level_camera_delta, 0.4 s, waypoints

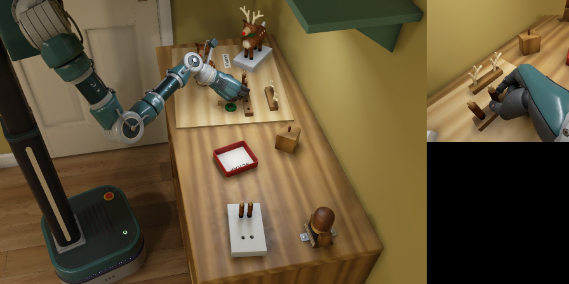R 112 975 1184, 59 65 48, 64 -1 -77, 2, tips 15 33 124, 16 56 125, 7 44 70, -10 40 63, -21 40 57. Base. Camera 1028, 0 72 69, 100 0 0

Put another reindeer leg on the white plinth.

R500485500500500500498t501512496i502490496m500500496r500500496l500500497 B500499500
